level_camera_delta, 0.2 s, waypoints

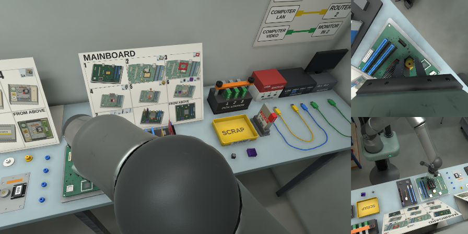R -185 619 268, 0 100 0, -45 0 -89, 28. Base. Camera 668, 5 78 63, 100 -6 0

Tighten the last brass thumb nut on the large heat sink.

R500500500 B500500500
